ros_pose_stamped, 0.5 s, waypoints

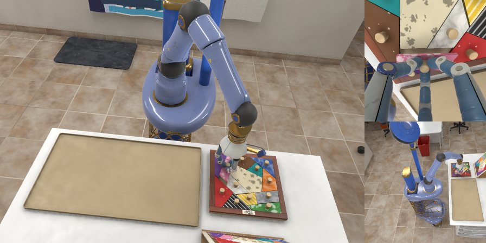R 441 243 970, 1 0 -100, 68 -73 1, 8, tips 0 -13 146, 10 6 146, -10 6 146. Base. Camera 1047 68 1788, -70 0 -72, -8 99 7
pose: {position: {x: 0.4409, y: 0.2432, z: 0.9703}, orientation: {x: 0.930, y: 0.368, z: 0.004, w: 0.004}}
gripper: {position: 0.0083}
thumb: {thumb_x: 0.0000, thumb_y: -0.0134, thumb_z: 0.1456}
index: {index_x: 0.0098, index_y: 0.0059, index_z: 0.1456}
middle: {middle_x: -0.0102, middle_y: 0.0057, middle_z: 0.1457}
base: {forward: 0.0000, left: 0.0000, turn_left: 0.000}

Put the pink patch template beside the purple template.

pose: {position: {x: 0.4404, y: 0.2436, z: 0.9607}, orientation: {x: 0.929, y: 0.369, z: 0.005, w: 0.004}}
gripper: {position: 0.0000}
thumb: {thumb_x: 0.0000, thumb_y: -0.0019, thumb_z: 0.1394}
index: {index_x: -0.0032, index_y: -0.0031, index_z: 0.1366}
middle: {middle_x: 0.0037, middle_y: -0.0023, middle_z: 0.1369}
base: {forward: 0.0002, left: 0.0002, turn_left: 0.000}
